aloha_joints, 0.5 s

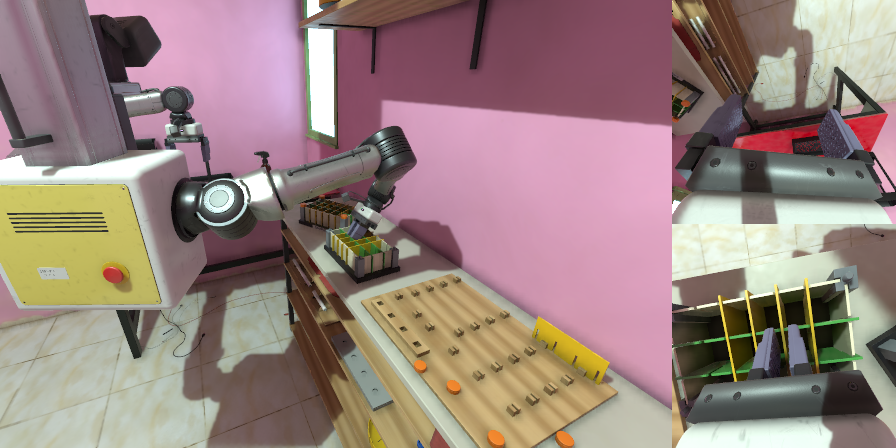R joints -44 112 9 87 145 -74 50, 396 -517 80, -24 52 -82, 90 43 1, 14. L joints 113 19 -87 99 113 -97 82, 449 12 336, 0 0 -100, 0 100 0, 94. Torso joints 218. Base. Camera -563 -456 557, 91 0 -41, 0 -100 -1
[1.964, 0.332, -1.510, 1.728, 1.971, -1.693, 1.432, 1.00, -0.776, 1.961, 0.153, 1.511, 2.528, -1.295, 0.870, 0.15, 0.218, 0.000, 0.000, 0.000]

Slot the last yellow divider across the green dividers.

[1.965, 0.332, -1.510, 1.728, 1.971, -1.693, 1.433, 1.00, -0.531, 1.952, 0.042, 1.548, 2.499, -1.420, 0.914, 0.28, 0.218, 0.000, 0.000, 0.000]
